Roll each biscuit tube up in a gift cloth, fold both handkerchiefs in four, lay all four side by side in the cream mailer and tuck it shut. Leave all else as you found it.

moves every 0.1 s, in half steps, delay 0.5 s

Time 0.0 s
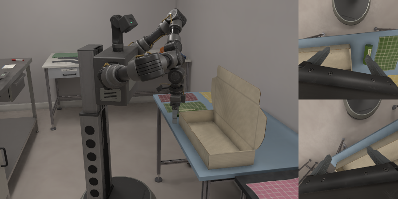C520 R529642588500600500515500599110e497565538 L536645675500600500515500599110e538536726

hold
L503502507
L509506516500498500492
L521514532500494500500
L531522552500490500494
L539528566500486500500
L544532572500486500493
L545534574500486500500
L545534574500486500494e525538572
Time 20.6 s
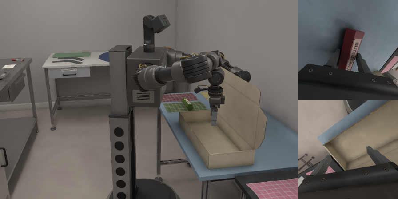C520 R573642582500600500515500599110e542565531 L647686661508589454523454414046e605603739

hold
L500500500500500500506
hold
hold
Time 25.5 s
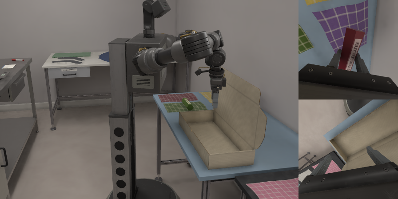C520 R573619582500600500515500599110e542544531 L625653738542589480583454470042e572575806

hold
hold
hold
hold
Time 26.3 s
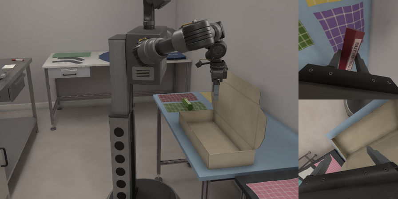C520 R574611582500600500515500599110e542534531 L625645738542589480583454470042e572565806

B455500500
L486492502500500496500 B447500499
B443500499
B442500500
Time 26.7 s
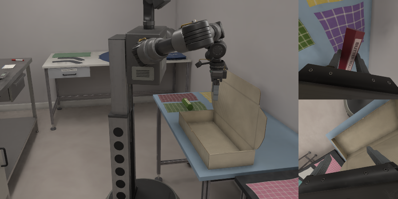C520 R572611582499600500515500599110e539534531 L623645739541589480584454470042e568565807

B447500500
B455500500
B467500500
B481500500
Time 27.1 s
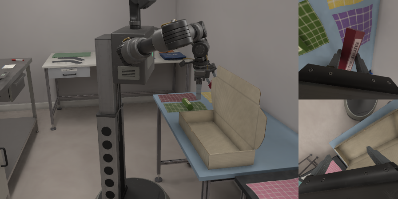C520 R551611585500600500515500599110e523534534 L603644742543588480583453470042e553565809

B494500501
L510504498 B500500505
R508504499 B501500512
B500500519
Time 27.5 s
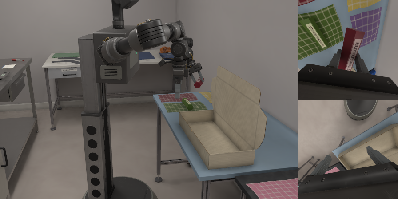C520 R527610589500600500515500599110e497534538 L579644745543588480583452470042e527565813

B500500526
R495496504 L493496505 B500500532
B500500539
B500500544
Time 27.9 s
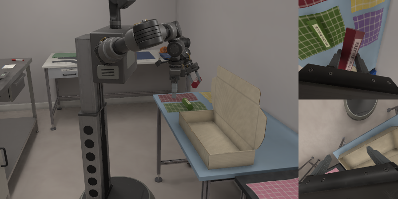C520 R529611590500600500513500599110e498534539 L578645747543588481584453471042e523565815

B500500550
B500500555
R496498502 L494498502500498500500 B500500559
B500500564
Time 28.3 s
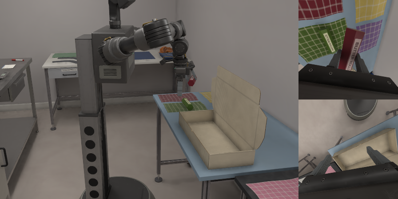C520 R534611598500600500505500600110e507534543 L571644759545588484585453478042e514565820

B500500568
B500500572
B500500575
B500500579
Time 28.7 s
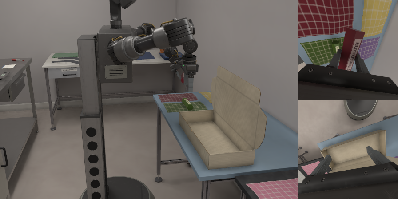C520 R547611614500600500490500599110e526534555 L557644779546588491588453492042e492565830

R498498501 B500500581
B500500581
B500500582
B500500584
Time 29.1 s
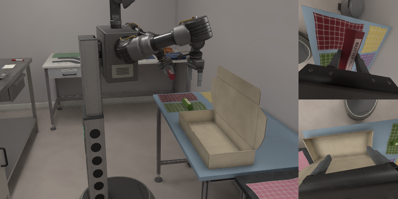C520 R558611639500600500469500595110e550534576 L534645802547588501588453511042e460565838

B500500584
B500500582
B500500583
B500500582
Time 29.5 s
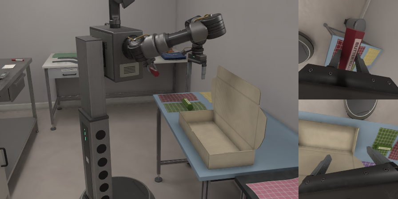C520 R564611674500600500444500583110e576534615 L495644824545588514581453535042e410565837

B500500578
B500500576
B500500573
B500500570
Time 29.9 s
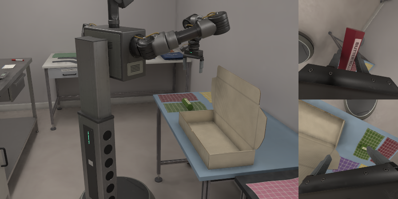C520 R561611707500600500425500566110e587534653 L457644834540588525569453555042e371565825

B500500565
B500500560
B500500555
B500500552
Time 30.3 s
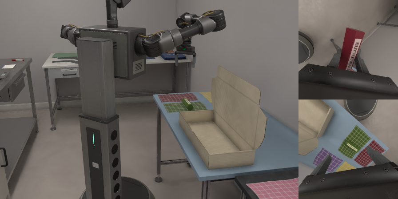C520 R553611731500600500413500549110e590534680 L425644835534588533557453568042e346565811

R501500497 L502498499 B500500545
B500500540
B500500533
B500500528
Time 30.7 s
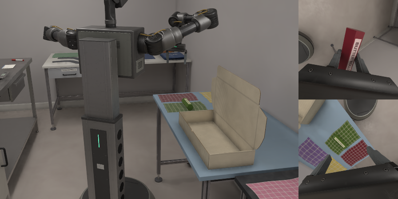C520 R540611753500600500405500531110e586534710 L394645829527588539543453577042e321565790

B500500521
R502500499 L503500501 B500500514
R504500498 L503500501500502500500 B500500507
B503500502
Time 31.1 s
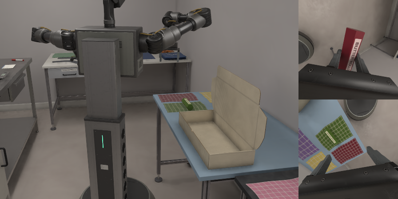C520 R529611767500600500401500517110e579534735 L373644821521588542531453583042e304565769

L502498499 B511500500
B523500499
B535500499
B545500499
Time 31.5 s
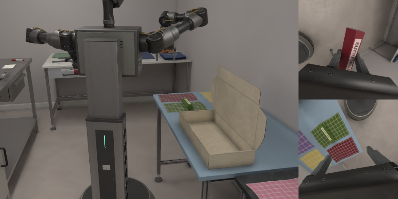C520 R524611771500600500401500512110e576534741 L367645818519588543527453584042e300565763

B554500500
B560500500
B563500499
B564499499
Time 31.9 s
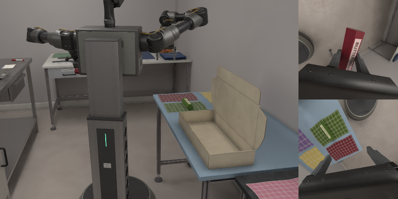C520 R526610779500600500401500512110e578534750 L368644826519588544528453584042e301565772

B563499499
B559500501
B552500502
R498498494 B543500500
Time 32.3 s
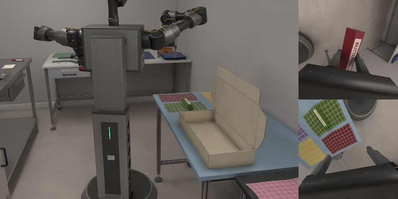C520 R529611805500600500401500512110e581534775 L371644853519588543528453584042e305565797

B533500500
B521500501
B510500500
B502500496
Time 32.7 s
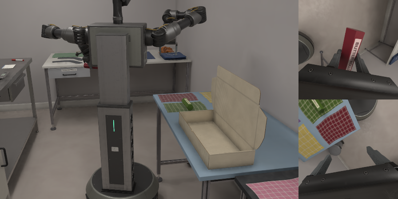C520 R533611832500600499401500512110e584534801 L375645879519588543528454584042e308565823

B499500489
B499500480
L503500501 B500500471
R505502502 L506500504 B500500463
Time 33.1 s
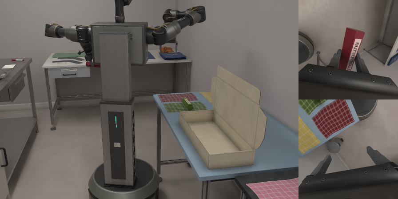C520 R534611842500600499401500512110e585534810 L376645889519588543528454584042e309565833

B500500457
B500500450
R500498496 B500500444
B500500438
